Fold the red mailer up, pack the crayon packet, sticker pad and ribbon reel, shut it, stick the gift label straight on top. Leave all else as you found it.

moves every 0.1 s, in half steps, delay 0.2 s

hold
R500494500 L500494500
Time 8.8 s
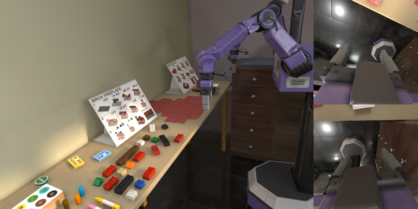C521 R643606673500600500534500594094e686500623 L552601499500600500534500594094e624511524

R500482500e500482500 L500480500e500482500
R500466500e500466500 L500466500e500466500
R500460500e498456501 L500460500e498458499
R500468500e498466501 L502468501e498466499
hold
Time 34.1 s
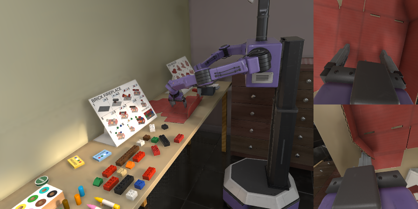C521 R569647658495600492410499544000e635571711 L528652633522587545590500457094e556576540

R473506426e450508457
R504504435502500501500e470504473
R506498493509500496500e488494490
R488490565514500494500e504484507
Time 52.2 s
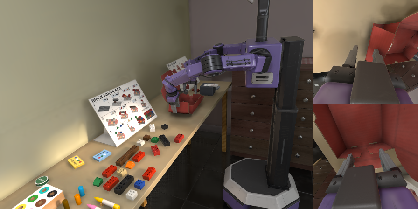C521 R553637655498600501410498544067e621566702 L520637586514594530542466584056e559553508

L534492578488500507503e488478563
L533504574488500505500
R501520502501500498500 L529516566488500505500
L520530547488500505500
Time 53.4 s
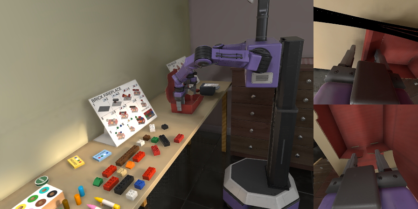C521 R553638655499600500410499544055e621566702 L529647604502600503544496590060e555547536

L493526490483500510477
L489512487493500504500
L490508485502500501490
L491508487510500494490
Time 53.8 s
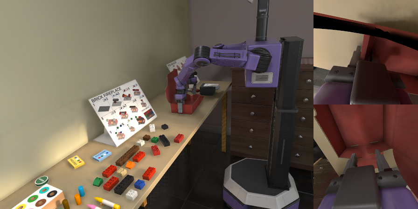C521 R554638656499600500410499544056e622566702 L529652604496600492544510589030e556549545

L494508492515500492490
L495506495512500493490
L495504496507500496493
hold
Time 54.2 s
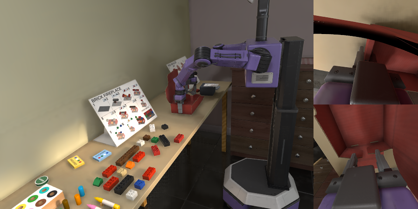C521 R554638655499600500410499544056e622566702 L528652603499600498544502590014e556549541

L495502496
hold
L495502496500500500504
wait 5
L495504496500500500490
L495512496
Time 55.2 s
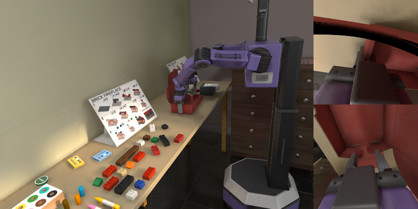C521 R554638655499600500410499544056e622566702 L528652603500600500544500590013e555550539

L495522496
L495530496
R499514502 L495536496e497526497
R500500500 Le496526499
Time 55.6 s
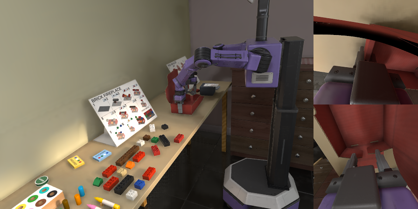C521 R554638655499600500410499544056e621566702 L528652603500600500544500590013e555550539

R503484505
R512486522e522498519 L495526495
R518500540500500500527 L497518495
R514534537 L497516495
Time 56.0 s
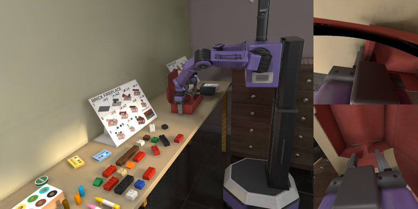C521 R554637656500600500410500544057e622566703 L528653603499600500544500590014e555551539

R503560518 L497516495499500498500
R486562482
R472548451501500498500e462526464
R462534427e450524450
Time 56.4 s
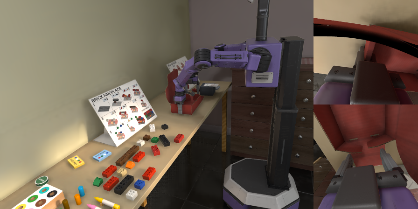C521 R557640661499600500410499544084e626568706 L528654603499600500544500590013e555551539

R456526419
R461528423
R467532433500500500510
R479532455
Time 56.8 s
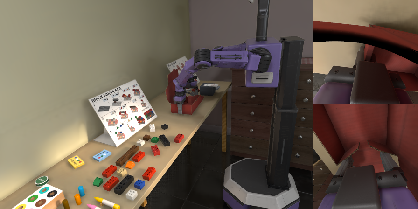C521 R553645652500600500410500544084e619571699 L528654603499600500544500590013e555552539

R485530473
R490530483 L497516495
R496528493
R512522524e521510522
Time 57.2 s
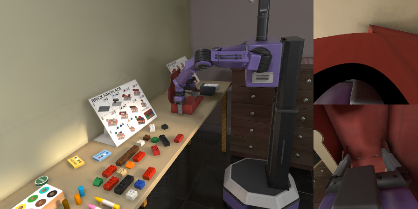C521 R549646645499600500410499544094e614571693 L528654603499600500544500590013e555552539

R528514562500500500490e546504550
R549506601501500498500e567498571
R561502631502506499477e585492582 L497516495
R554502619501534498500e580488570
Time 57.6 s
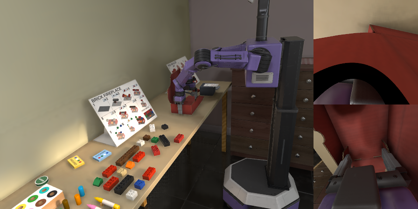C521 R549646645499600499410500544093e615571695 L528654603499600501544500590013e555552539

R539502590501568498469e559486548
R528500564501594498500e543482533
R522502556501606498475e538480527
R522504556501610498500e537482525
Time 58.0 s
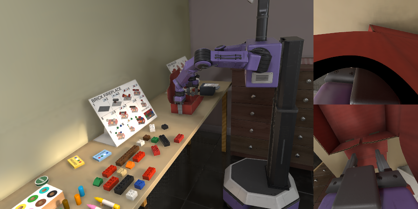C521 R559646664499600499417500556041e628570707 L528654602499600500544501590013e555552539

R520506553501610498492e535484522
R521508552501610498500e534488520
R521508552500612500495e532492517
R523510552500612500500e534492518
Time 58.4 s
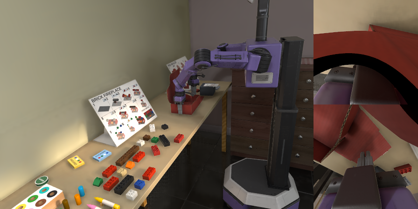C521 R563646673500600500463500593005e634567711 L528654602499600500544500590013e555552539

R525514553500610500500e536490519
R521516552500608500500e533494516
R520518547501600498500e528498512
R520524547501572498500
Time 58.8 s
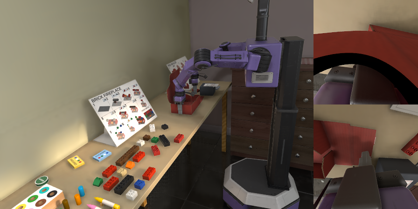C521 R567647681499600500524500597000e639566714 L528654602499600500544500590013e555552539

R521534545
R513538535500516500500
R507536521
R500526506
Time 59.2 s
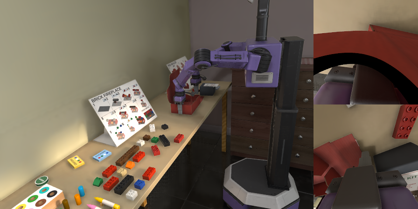C521 R571650688500600500564500577000e644566716 L528654602499600500544500590013e555551539

R498516501
hold
hold
R492506483
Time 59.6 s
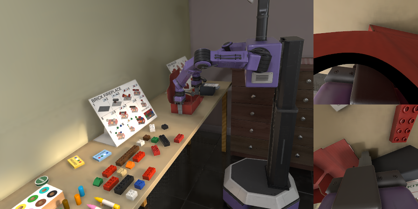C521 R572655691500600500566500575000e645567716 L528654602499600500544500590013e555551539

R490506470
R488506468
R491504474
R492502483 L498514499
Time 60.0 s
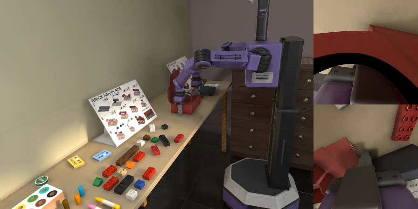C521 R571654689500600501566500575000e644567716 L528654602499600500544501590013e555552539

R494498490497500497500
R495496495489500489500
R495494495479500478500
R493492494472500467500
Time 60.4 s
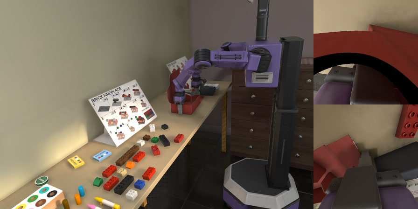C521 R571654687501600500566500575000e642567715 L528654602499600500544501590013e555551539

R493490494467498464500e456516477
R491490493466486467500
R490488491466472474500
R488486492465452490500
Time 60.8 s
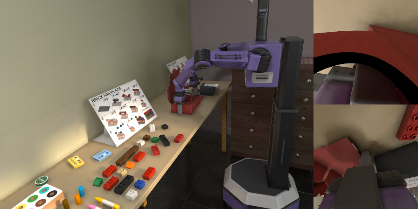C521 R571653687517597486565499576000e637567713 L528654602499600500544501590013e555551539

R488486492465442507500
R488482490463456529500
R487478486460480545500e571514535
R485478473466512555500e602512545
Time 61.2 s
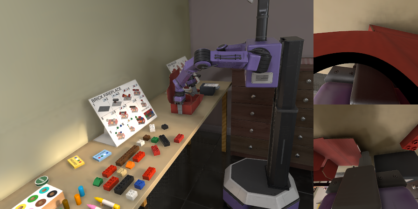C521 R570651686527593474545512589000e632570710 L528654602499600500544501590013e555551539

R481480457474534557500e613512542
R475476441487532553500e591498532
R471468432500520546500e557494518
R471460434511508528500
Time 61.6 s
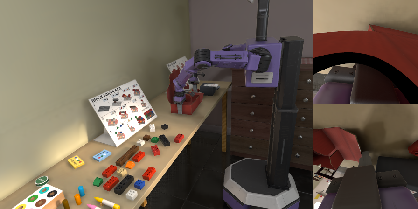C521 R568648683498591459542538582000e645572716 L527654602499600500545501590013e555552539

R472450444518502511528
R473448449521500498500
R471450446521500491540
R467462439519500491528
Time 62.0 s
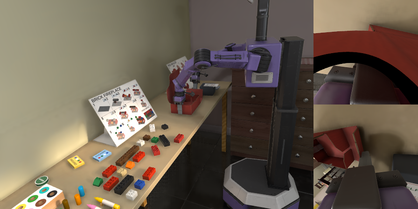C521 R564641673483592465540539583014e651570718 L527654602499600500545501590013e555552539

R465474432515500492539
R462484427512500493500e424490466
R463492425512500493503e425492462
R464504428512500493500e428500459
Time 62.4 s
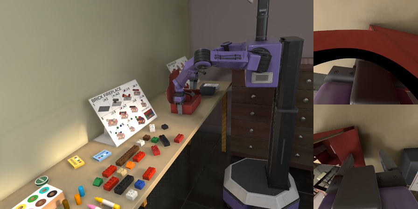C521 R559635663487596474542529586078e641565715 L527654602499600500544501590013e555551539

R466514436512498495500
R475530456514498494500
R485542473514500494500
R493548490517500490500
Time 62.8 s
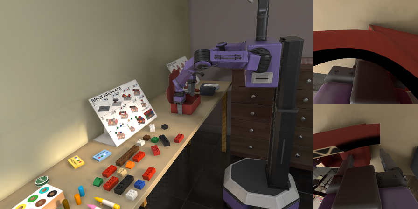C521 R554635652490598480543522588081e630565709 L527654602499600500544501590013e555551539

R498552499520500489490
R499552504524500488500
R500554506526500489479e461512462
R498554506529500487500
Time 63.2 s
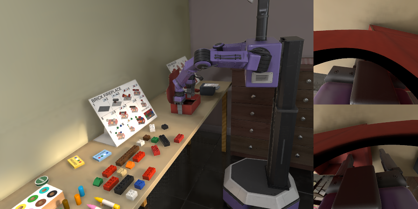C521 R553642650495599490544511589071e622565703 L527654602499600500544501590013e555551539

R499552504529500487489
R500540508524500488500
R503526513517500492477
R504512516507500496500
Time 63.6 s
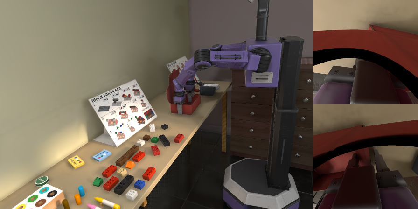C521 R553650650502600505544495590049e616567696 L527654602499600500544501590013e555551539

R505508518500500500490
R504508514491500504490
R503506511486500506490
R502506507488500505490
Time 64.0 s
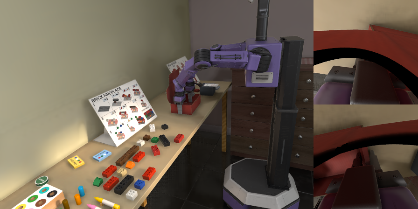C521 R553651652503600507544493589024e614567695 L528654602499600500544500590013e555552539

R501504504493500502491
R499504504498500499492
R499504504500500500500
hold
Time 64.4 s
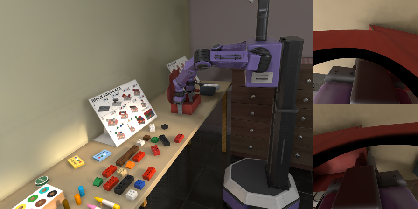C521 R554651652500600500544500590013e617568698 L528654602499600500544500590013e555551539

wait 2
R499514504e505512504
R499524504
R499532504
R501538504
hold
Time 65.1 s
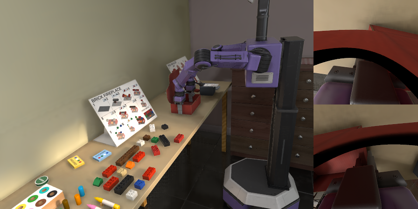C521 R554652652500600500544500590013e618568698 L528654602499600500544500590013e555552539

R501532504501500498510 L498512499501500498511
R501518504 L499504498
R497498503 L499498498
R495504503 L498504506500500500500
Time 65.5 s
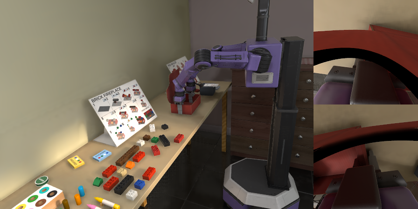C521 R554654652499600500544500590024e618569698 L527654602499600500544501590023e555552539

hold
R496504501
hold
L496504501
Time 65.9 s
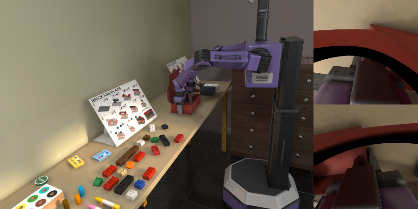C521 R554654652500600500544500590024e618569698 L528654602500600500545500590024e555552539

hold
R498500501 L498498501
R498490499 L500488500
R498466499 L502466501
R500430500e506464510 L502432501
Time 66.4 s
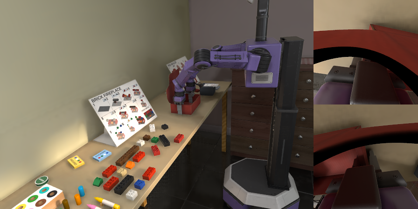C521 R554654652500600500544500590024e617569698 L528654602500600500545500590024e555552539

R501402498502500499500e506452510 L504404501498500501500e509446482
R501392498509500496500e497444497 L504392501491500504500e514438494
R499406496517500490500e481444480 L503406503481500507500e517444515
R497440495525500486500 L503440505474500511500e517456542
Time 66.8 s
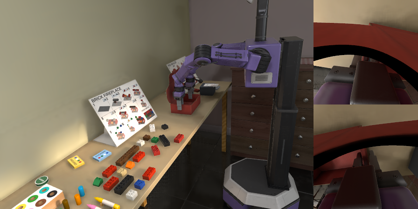C521 R554643652500600501544499590024e618564699 L528643602499600499544501590024e556546537

R497476495527500487476 L503476505474500511476
R499510498 L501510502
R500530500 L499530502
R500540500 L500542500
